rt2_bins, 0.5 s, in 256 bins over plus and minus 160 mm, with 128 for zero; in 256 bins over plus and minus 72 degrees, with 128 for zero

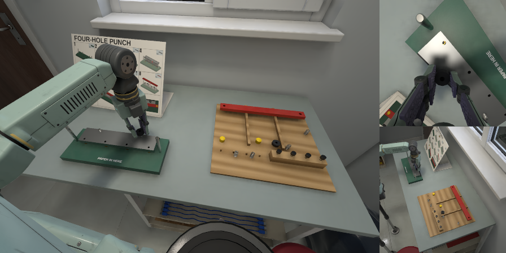R 497 358 78, 0 0 -100, -90 43 0, 25. Base. Camera 228 35 504, 62 30 -73, 43 -90 0

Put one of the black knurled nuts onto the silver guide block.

0 128 128 121 128 128 128 223 128 128 128
